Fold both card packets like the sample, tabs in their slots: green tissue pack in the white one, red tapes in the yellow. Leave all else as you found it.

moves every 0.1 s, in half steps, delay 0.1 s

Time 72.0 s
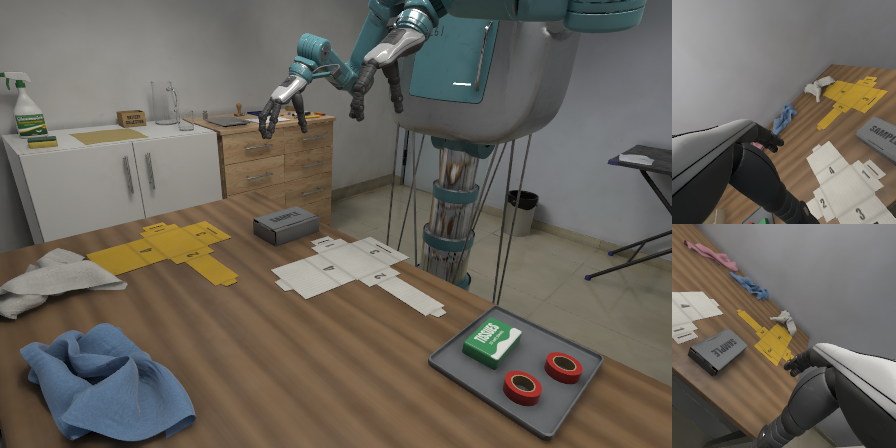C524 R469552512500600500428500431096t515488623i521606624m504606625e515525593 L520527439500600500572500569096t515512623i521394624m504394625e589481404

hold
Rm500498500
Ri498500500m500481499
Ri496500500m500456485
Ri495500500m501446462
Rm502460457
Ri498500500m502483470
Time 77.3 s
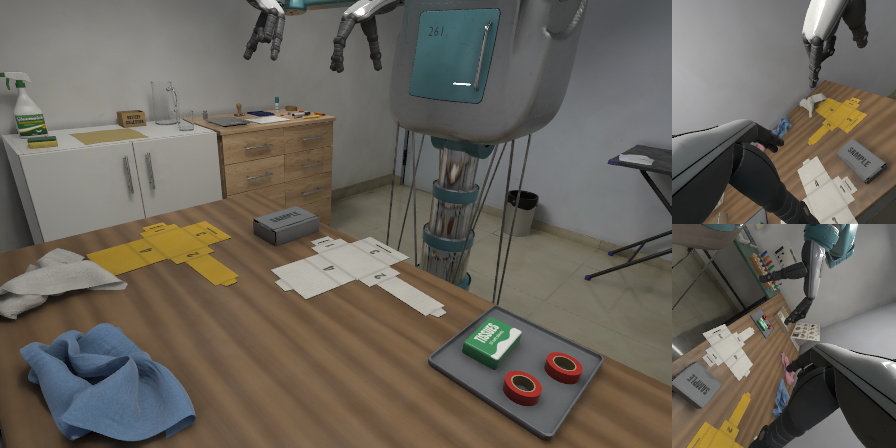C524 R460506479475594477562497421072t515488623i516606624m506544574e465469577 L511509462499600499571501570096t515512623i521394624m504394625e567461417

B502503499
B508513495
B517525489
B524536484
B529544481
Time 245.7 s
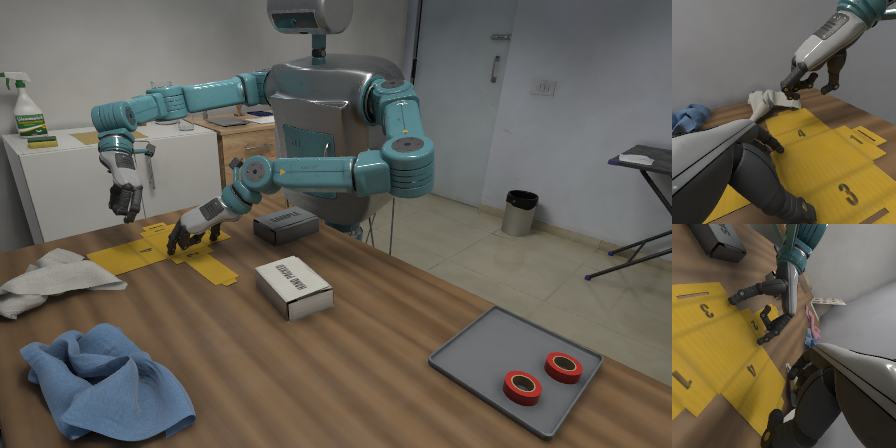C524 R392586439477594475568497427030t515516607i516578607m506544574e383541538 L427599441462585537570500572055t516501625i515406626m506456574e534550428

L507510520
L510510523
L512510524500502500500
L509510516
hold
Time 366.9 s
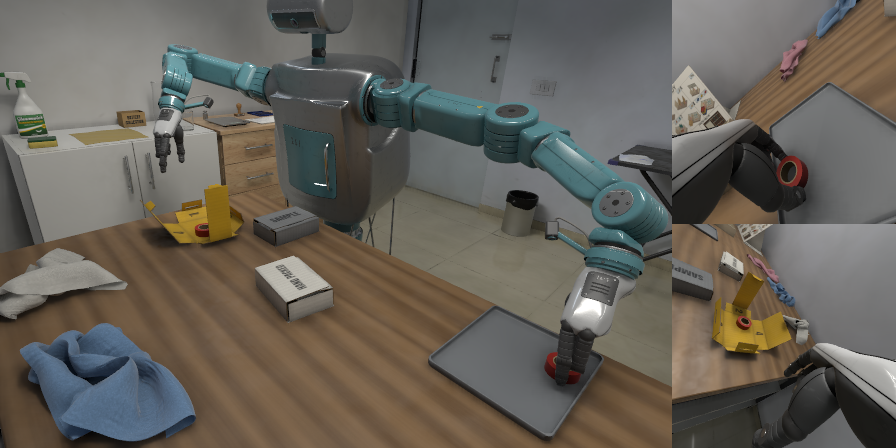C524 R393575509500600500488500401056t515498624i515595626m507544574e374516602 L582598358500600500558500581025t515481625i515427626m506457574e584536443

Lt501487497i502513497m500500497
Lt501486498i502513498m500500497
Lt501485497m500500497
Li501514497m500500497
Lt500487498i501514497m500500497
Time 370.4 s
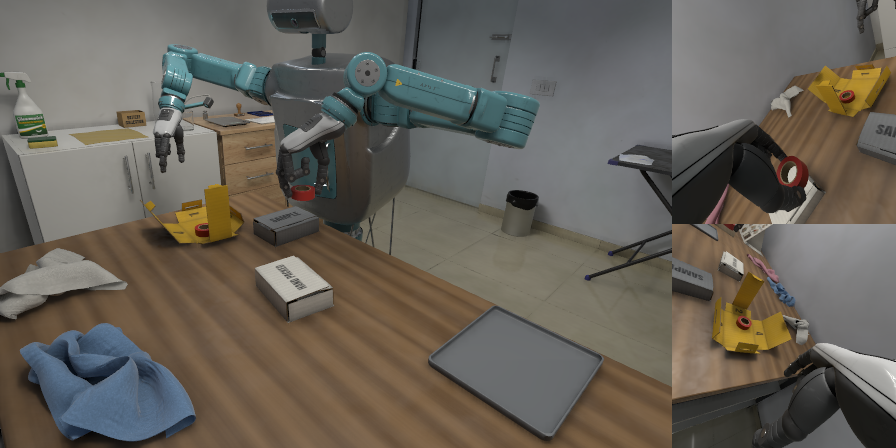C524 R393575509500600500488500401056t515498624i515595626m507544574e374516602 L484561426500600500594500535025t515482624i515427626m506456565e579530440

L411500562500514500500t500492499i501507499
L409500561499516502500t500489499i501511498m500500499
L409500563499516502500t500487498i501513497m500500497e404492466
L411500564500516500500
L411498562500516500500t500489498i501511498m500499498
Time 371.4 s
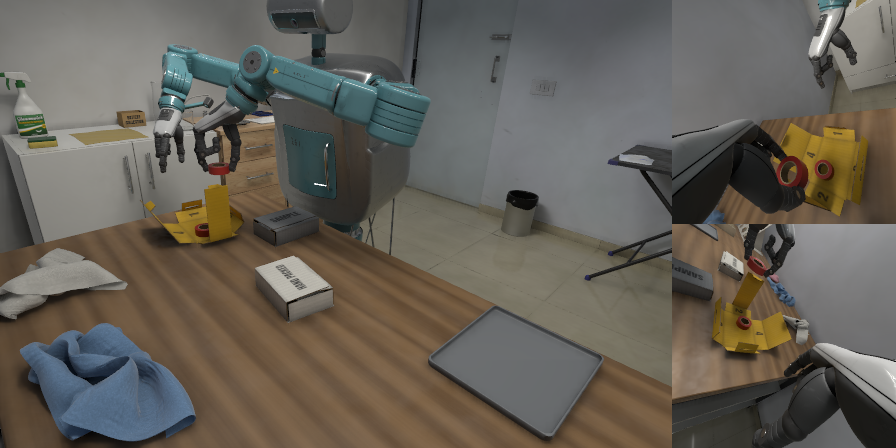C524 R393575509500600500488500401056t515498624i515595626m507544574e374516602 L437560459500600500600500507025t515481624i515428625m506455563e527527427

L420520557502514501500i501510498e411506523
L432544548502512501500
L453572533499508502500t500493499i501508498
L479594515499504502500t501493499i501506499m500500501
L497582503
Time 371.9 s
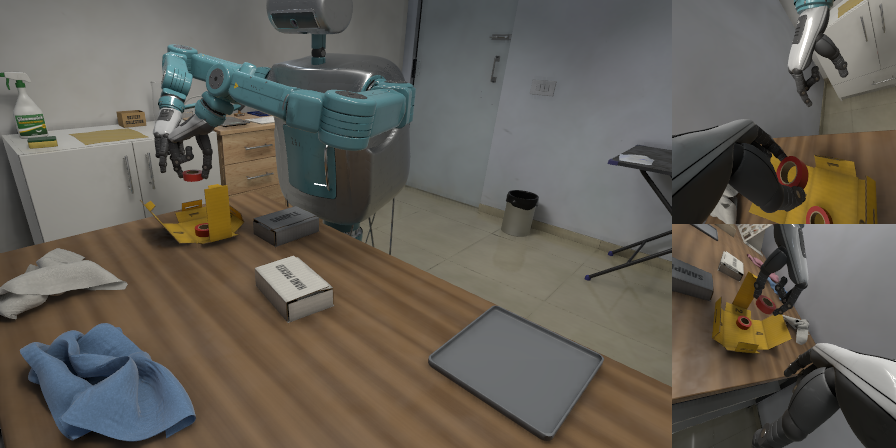C524 R393575509500600500488500401056t515498624i515595626m507544574e374516602 L419572471500600500600500497025t515481624i515428625m506455563e506531432

L503542499t501491499i501508499
L500510500
Li501509498m500500499
hold
L500504500t500493499i501508499
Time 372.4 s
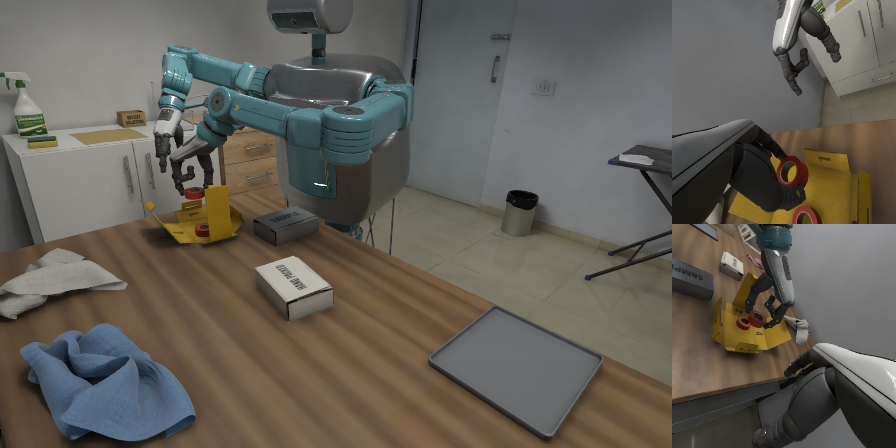C524 R393575509500600500488500401056t515498624i515595626m507544574e374516602 L419580471500600500600500497025t515481625i515428625m506455563e506537432

L500528500t500492499
L500556500t501491498i501509498e504526501
L498572499e503532503
L498570499t500493499i500508499
L500554500t500490499i500509499
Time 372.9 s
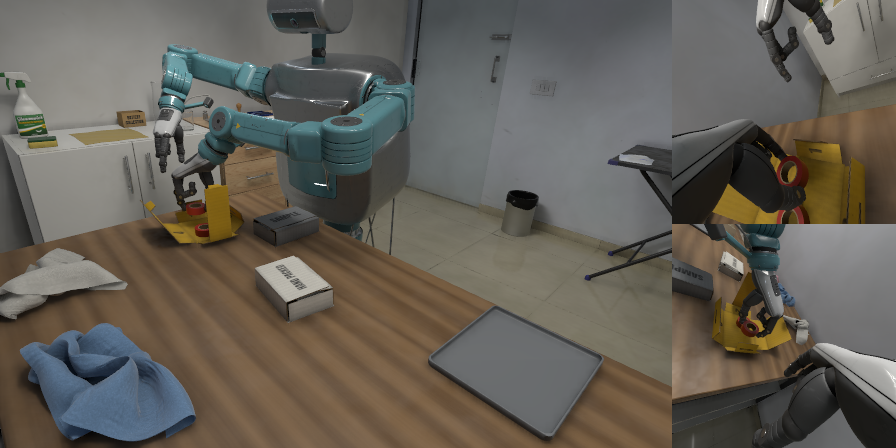C524 R393575509500600500488500401056t515498624i515595626m507544574e374516602 L419592471500600500600500497025t515481624i515428625m506455563e506542433

L500534500t500491499i501508499
L500514500t500497499i501503499
Lt500501500i501500500
Lt500502500i500499500
Lt500502500i500498500
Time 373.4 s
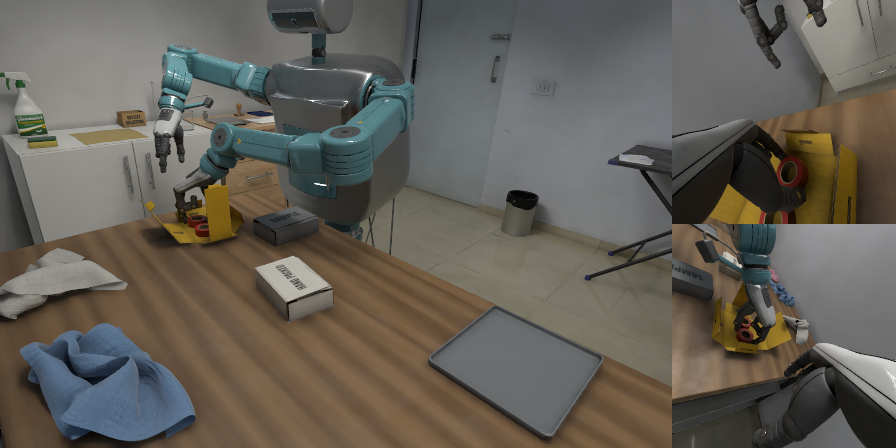C524 R393575509500600500488500401056t515498624i515595626m507544574e374516602 L419598471500600500600500497027t515482624i515427626m506455563e507547433

Lt500502500i500498500
Lt500505500i500494500m500501502
Lt500505500i500493500m500501506
Lm500502507
Lm500501507
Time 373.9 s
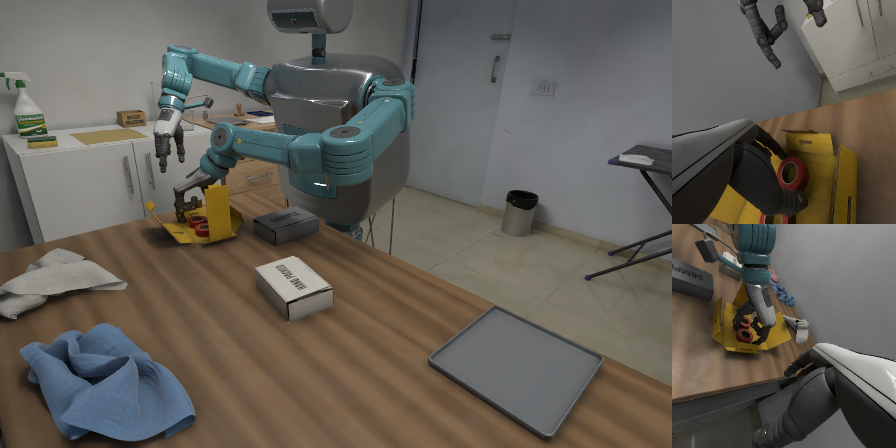C524 R393575509500600500488500401056t515498624i515595626m507544574e374516602 L419598471500600500600500497035t515488624i515420626m506456567e507546433

Lm500500505
Lm500499504
hold
hold
R519510484499486504500t500505500i500496500 L500472500t500505500i500494500
R541520467498470510500 L500440500t500510500i500489500
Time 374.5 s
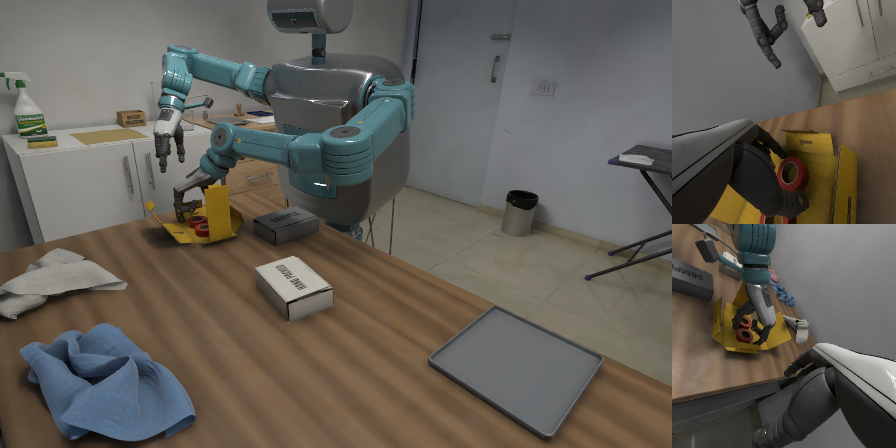C524 R393575509500600500488500401056t515498624i515595626m507544574e374516602 L419598471500600500600500497037t515489624i515418626m506456574e507546433

R550524460497464512500t500505500i500496500 L498414499
R552522460496464509500t500501500i500499500 L500402500
R550522461496464509500t500501500i500499500m500500499 L500394500e494436498
R550524461497462512500t500502500i500498500m499500500 L501394498e496434499
R550524461497462512500i500499500e498492433 L505398493
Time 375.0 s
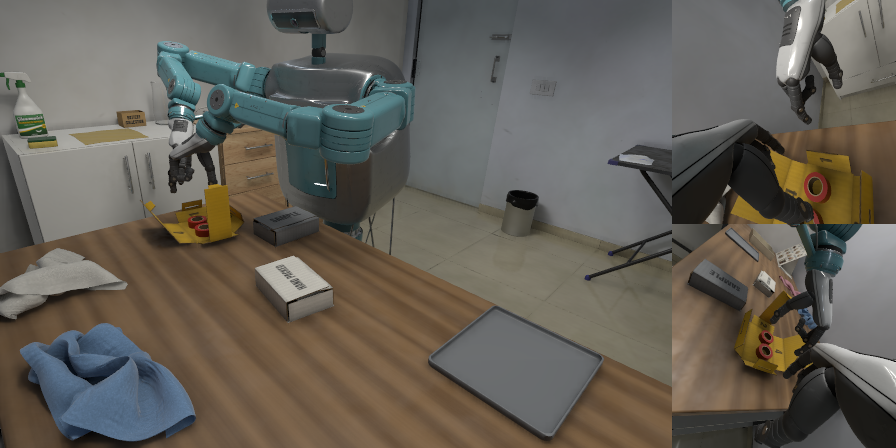C524 R405580499491600496518498402049t515503624i515591626m507544574e371514587 L419576471500600500600500497052t515498624i515408626m506456574e506535432

R550524461496464509500m500500499e503496432 L514408486501504503500
R550522461496464509500t500501500i500499500m501500500e508496430 L529434470503512510500
R552522460496464511500e511496427 L542464459505520519500
R552524460496464511500e513500430 L551488447508524524500
R544524464498466510500t500499500i500501500 L556502440508526523500
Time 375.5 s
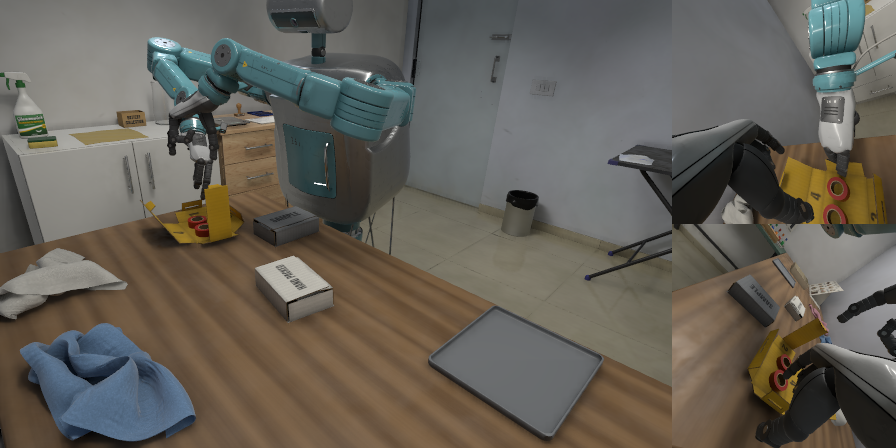C524 R418586489483598489550499414046t515505624i516589626m507544573e373512568 L424555466492600502599508489052t515499624i515408626m506456574e515527429

R528512477498478506500t500498500 L556500440508526524500
L558500441508528524500
R500500500m499500501 L558502441508528523500
L556504438508526523500
L554506439508526524500
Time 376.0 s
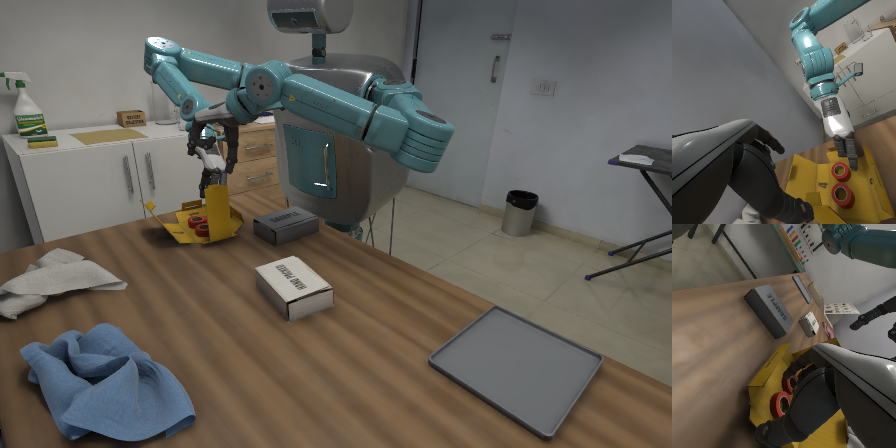C524 R424589483481597485564501423048t515504624i516590626m506544574e375513559 L439555451473595514589530467052t515499624i515408626m506456574e540538426

L552512443506526524500
L544532453503522519500
L534556464504514512500
L518582481502508507500e517532511
L505598493e511534511
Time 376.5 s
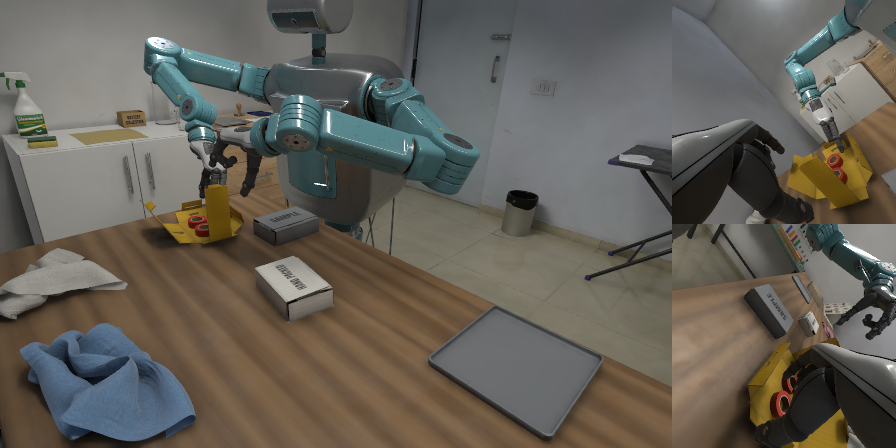C524 R424589483481597485564501423048t515503624i516590626m506544575e375513559 L450562438460588526574548454052t515499624i515408626m506456574e552549430

L500606500e504538512
L499600502e499538513
L500562500
L500522500
L500502500
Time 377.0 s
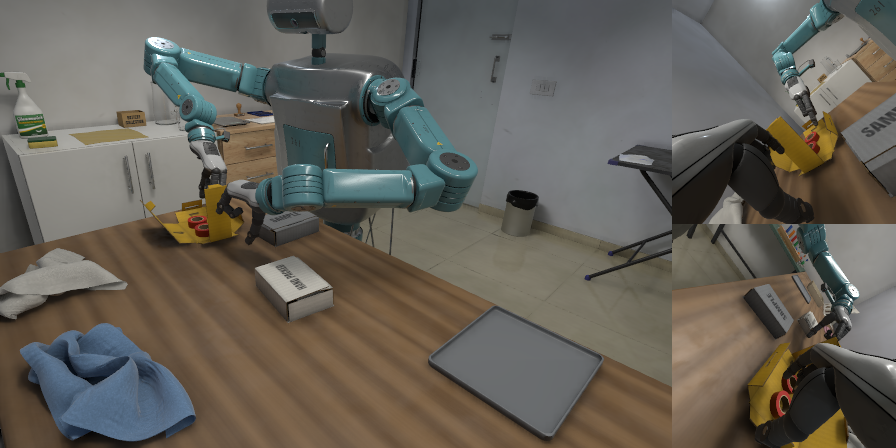C524 R424589483481597485564501423048t515503624i516590626m506544575e375513559 L451585437459587527573549452052t515499624i515408626m506456574e554557433

hold
L500500500
R500514500499500502500
R502542501495498507500 L500500500503500499500
R504554501494498509500
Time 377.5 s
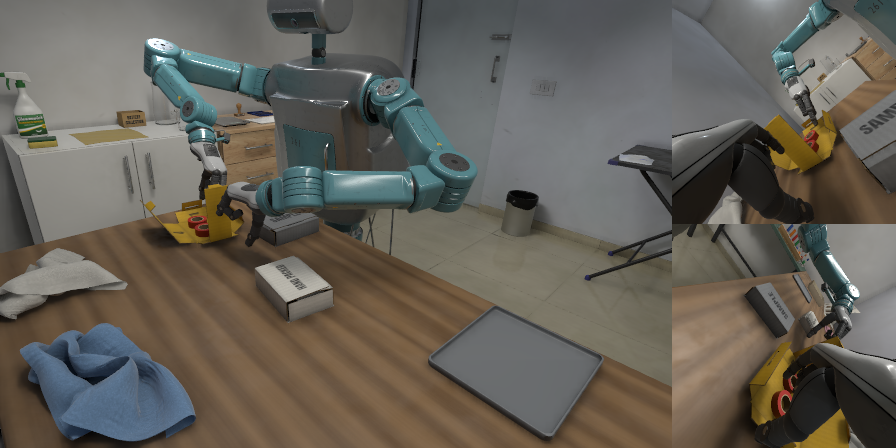C524 R424592483480597484564501423048t515503624i516590626m506544575e375514559 L451586437459587526573549452052t515499624i515408626m506456574e554557433

R502546501 L500500500
R500528500497500503500 L490498513
R499512502495500507500 L473496535501498503500
R497510503496500509500 L461502549502498505500
L461512551505498509500
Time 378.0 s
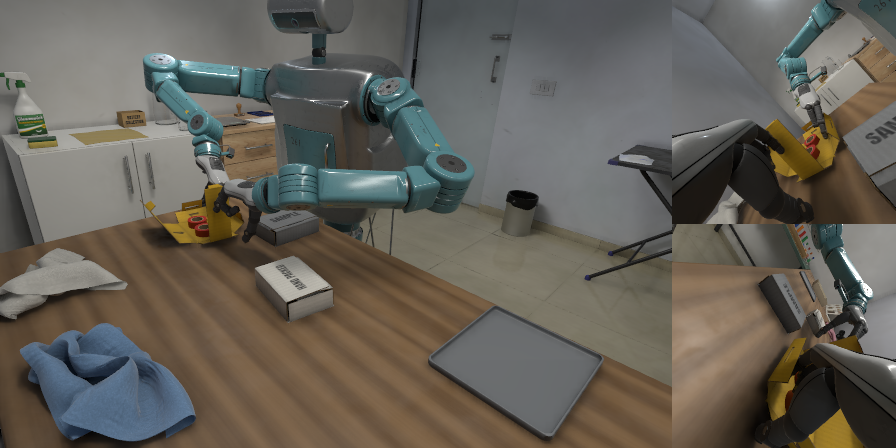C524 R425599483475594479565500424048t515503624i515590625m506544575e373523558 L448585442458587527573550454052t515499624i515408626m506456574e552558433

R498510499501502503500i501501500 L465522546507498509500
L470530538507496509500
L478530530e488520508
L483524521e488510502
L485514516499500502500
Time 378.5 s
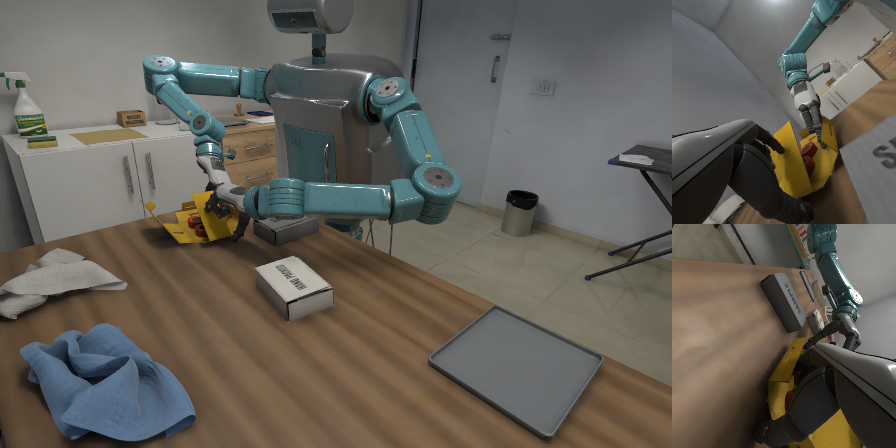C524 R425599483474594477564499423048t515503624i515590625m506544575e373525558 L440591452452583530571556458052t515499624i515408626m506456574e549565435

L489508513501500503500
Ri501502500 L492502510
L493498508499500497500
L491496507496502494500
Ri501503501 L491492507495504491500
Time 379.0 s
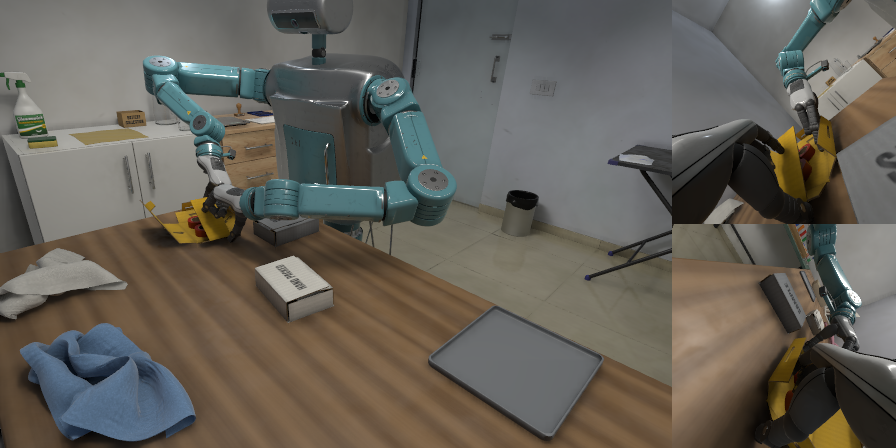C524 R425599483474594477564499423048t515503624i515590625m506544575e373525558 L437592455452583530571556457052t515499624i515408626m506456574e546566435

L490492509494504489500
L489494513493502491500
L489496511496500494500t501499500
Ri501503499 L494498504499500497500
Ri501504499
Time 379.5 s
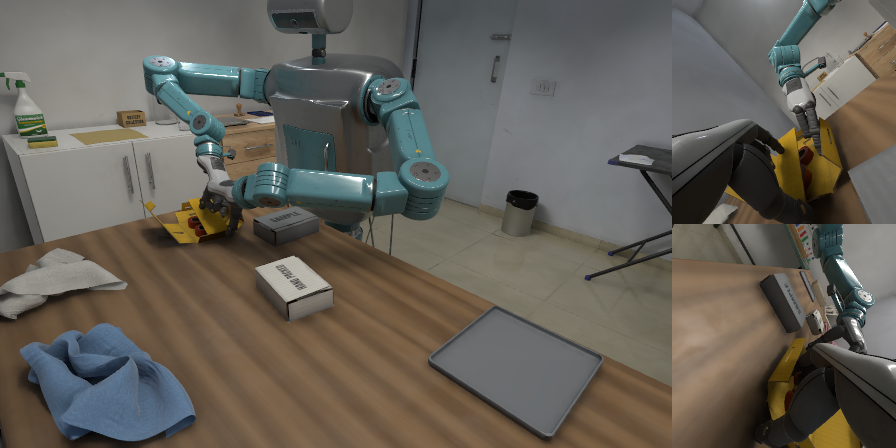C524 R425599483474594477564499423048t515503624i515589626m506544575e373525558 L435591458459587526574549453053t515500624i515408626m506456574e542562433

hold
Lt501498501
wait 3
Lt500499500i500501500m500500499
hold
Ri501504500
Lm500500499
hold
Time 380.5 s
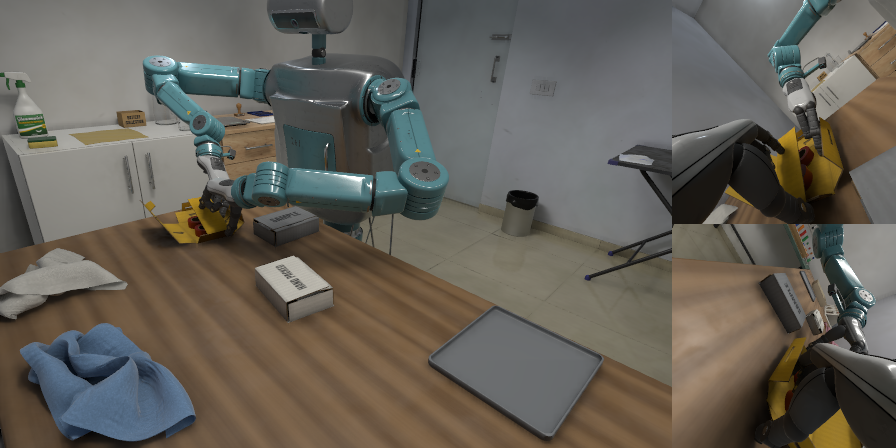C524 R425599483474594477564499423049t515503624i515591625m506544575e373525558 L435591458459587527574549453053t515500625i515408626m506456573e542562432

R498508499 L500502500
R498502499502500501500
R501496498
R505494493506500502500
R508492490510500508500i500499500
R509494488510500508500t500502500m500500499
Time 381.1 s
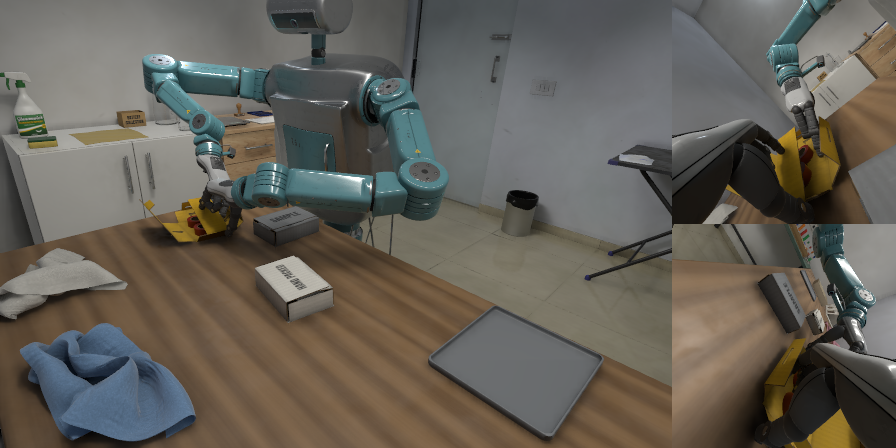C524 R425598483473594480564502423051t515503624i516594625m506544575e373524557 L435591458459587527574549453052t515499625i515408626m506456572e542562432

R509496488508500507500e518472466
R509496488508500507500i500498500m500500498e520476465
R509496488506500507500t500499500m500500501e519484469
R511498489505500504500
R508500490i499499500
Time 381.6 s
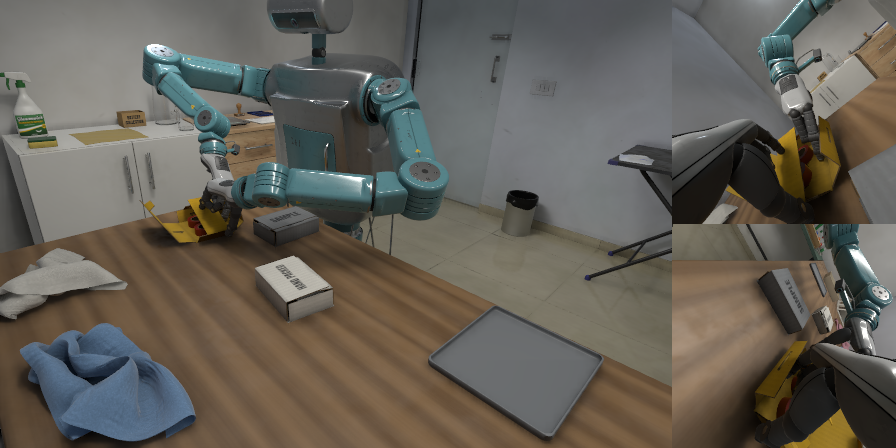C524 R427597480467593486564511424049t515503624i516591625m506544574e378518548 L435591458459587527574549453052t515499625i515408626m506456572e542562433

R505504493503500503500
R500510496505500504500
R499510497t499501500
Ri501501500
hold
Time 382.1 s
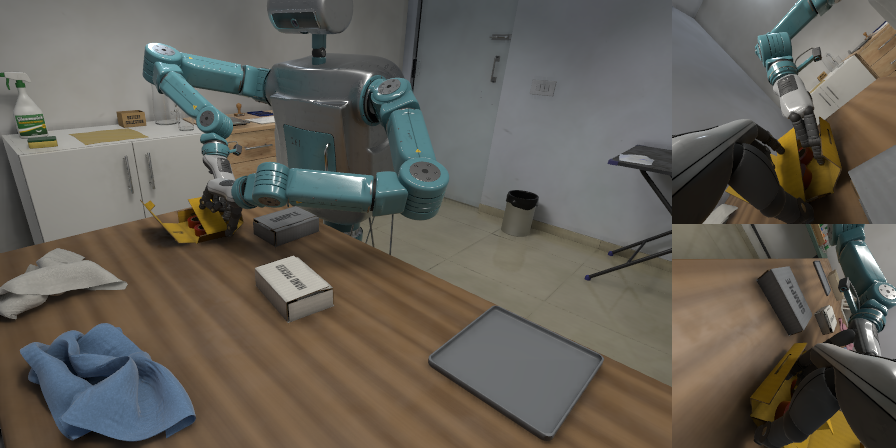C524 R428597479465593488564514424049t515502624i514589625m506544575e380517545 L435591458459587527574549453052t515499625i515408626m506456572e542562433

Rt499502500
hold
Ri501502500
hold
Ri502503500 L496500500499502497500
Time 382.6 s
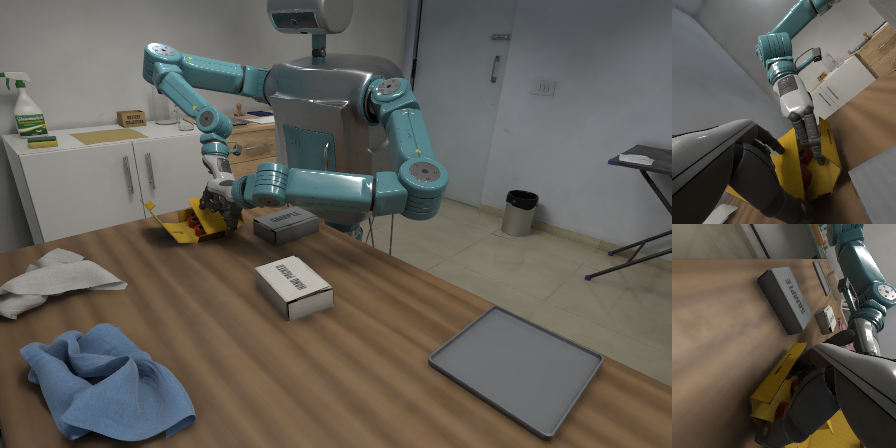C524 R428597479465593488564514424049t515503624i515589625m506544575e380517545 L435591458459587527574549453052t515499625i515408626m506456572e542562433

Rt500502500 L491500505
L487498510496502494500
Ri502503501 L486498514492502488500
L487500512491502486500
L490502509494502489500
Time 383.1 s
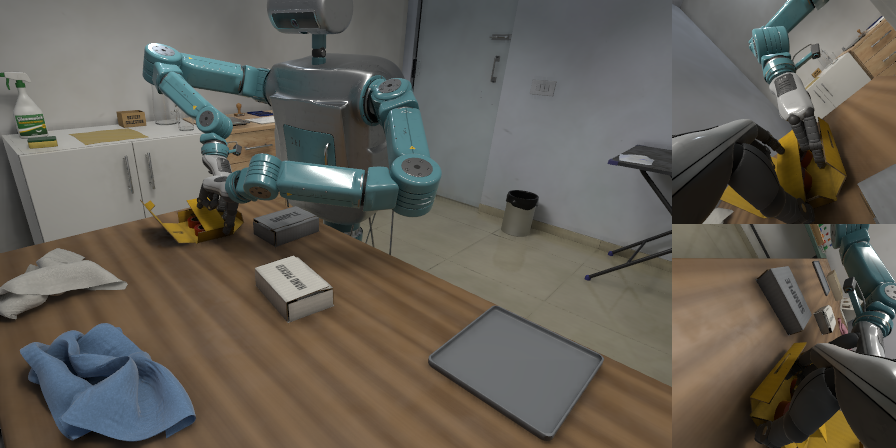C524 R428597479465593487564513424048t515503624i515589626m506544575e380517545 L433591460465591523576542450053t515500624i515408626m506456572e538560431

R497510501i501504500 L494502504496502494500
hold
hold
Ri501505499
Rt499501501
hold
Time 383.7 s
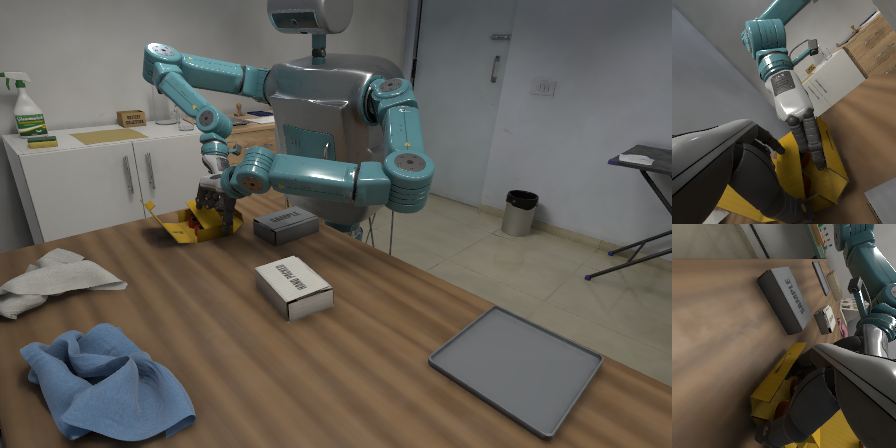C524 R428597479466593487564513424048t515504624i515589626m506544575e380517545 L432591461469593521577537448053t515500624i515408626m506456572e535558431

L500502500499500497500
L497502501498500495500
L497502503496502494500
Rt500501499 L497502501496502494500
L497502501498500495500e491486496
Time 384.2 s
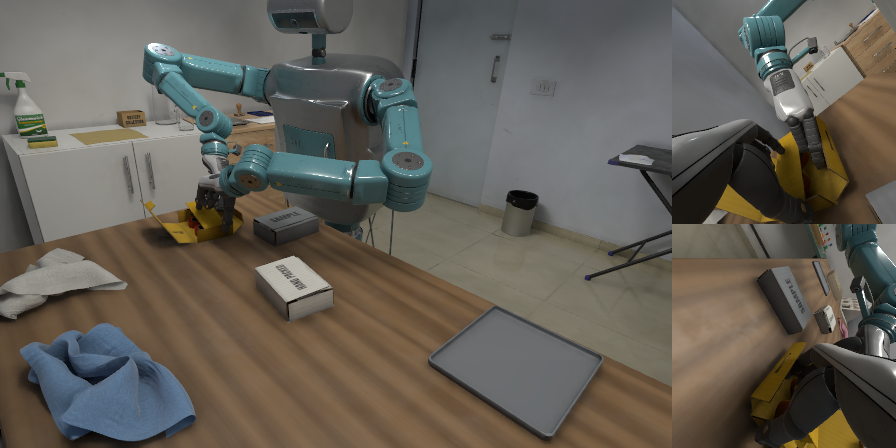C524 R428597479465593487564514424049t515503625i515590625m506544575e380517545 L432591461472594520577534447053t515500624i515408626m506456572e533557430

L497502503497500497500
L497502503497500497500
Rt500501500 L497502503498500495500
L497502501
L497502501497500497500
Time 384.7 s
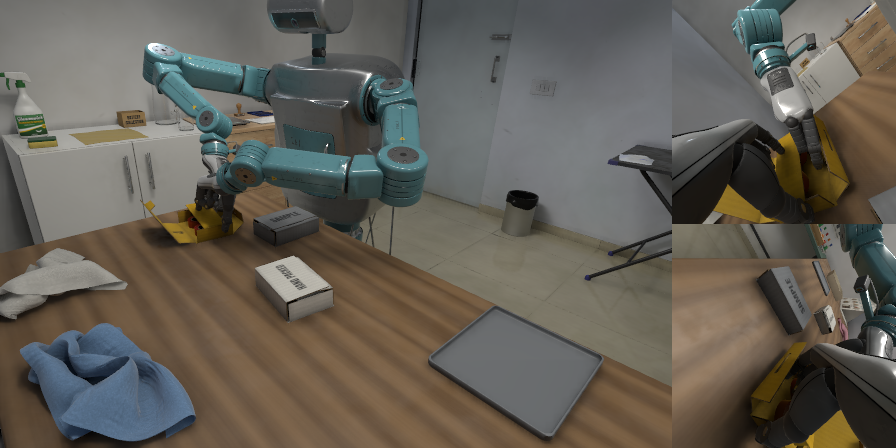C524 R428597479465593487564513424048t515503624i515590625m506544575e380517545 L431592462476596517579529446053t515500624i515408626m506456572e531554430

L497502503497500497500
L497502503497502497500
Ri502505499 L497502501498502495500
L498502499498500495500i500499500m500500502
Ri502505500 L497502501496500494500
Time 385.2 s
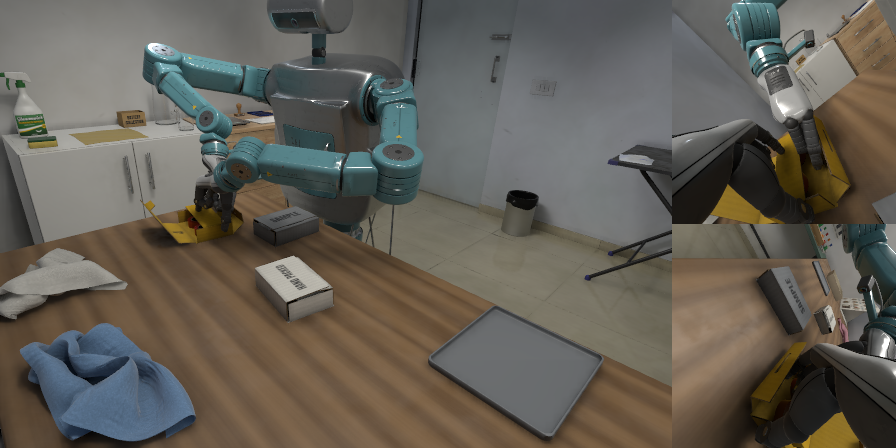C524 R428597479465593487564513424048t515503624i515590625m506544575e380517545 L431592462480597515579525444053t515500624i515408626m506456572e529553429

L497502501
Lt501498500
hold
R500500500500500500500t501501501
Ri501505500 Lt501498500
